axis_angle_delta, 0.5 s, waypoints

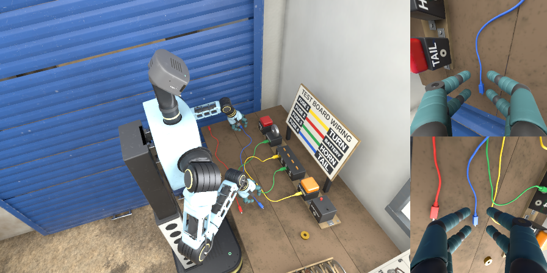R 298 -127 875, 38 5 -92, 90 22 38, 26, tips 18 -21 131, 19 21 131, -19 21 131, -19 -21 131. L 458 330 872, 40 3 -91, -91 6 -40, 26, tips 19 21 131, 19 -21 131, -19 -22 131, -19 21 131. Base. Camera 11 -684 1922, 15 69 -71, 93 -34 -14

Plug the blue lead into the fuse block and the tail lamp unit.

right position: -0.7 0.5 -0.8; rotation: 0.45 0.13 -0.88 3.3; gripper: 2.6; thumb: 0.0 0.0 0.0; index: 0.0 0.0 0.0; middle: 0.0 0.0 0.0; ring: 0.0 0.0 0.0
left position: 0.1 1.5 -0.6; rotation: -0.21 0.45 0.87 4.4; gripper: 2.7; index: 0.0 0.0 0.0; middle: 0.0 0.0 0.0; ring: 0.0 0.0 0.0
base: 0.0 0.0 0.0
